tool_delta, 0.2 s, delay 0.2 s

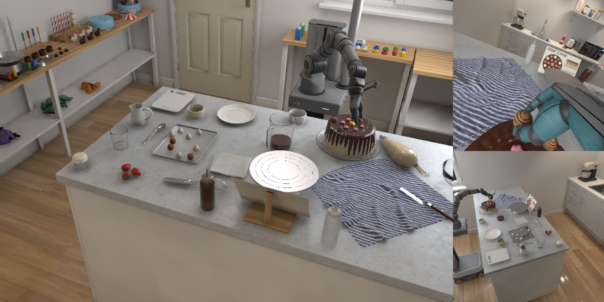R 593 978 1661, 32 92 -24, -61 0 -80, 13, tips 13 22 104, 13 57 105, 6 37 54. Base. Camera 1162, 1 57 82, 100 -1 0

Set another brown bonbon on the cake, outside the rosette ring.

R487505549496504506487t500506499i501494499m500500501 B500500500
